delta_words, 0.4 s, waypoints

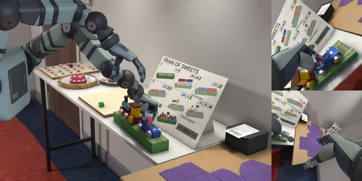R -25 357 1162, 0 100 0, 99 0 -13, 81, tips 13 -10 103, 18 89 104, 3 90 105, -11 90 102. L 56 583 1342, -1 100 1, -88 0 -47, 9, tips 13 -24 104, 13 -53 105, 6 -38 53, -8 -36 47. Base. Camera 685, 0 33 95, 100 -1 0

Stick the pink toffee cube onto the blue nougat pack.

R away 1 tipaway 0 L right 2 down 12 away 2 ccw 1 close 9t502492498i501508498m500500500r499499500 B500500500
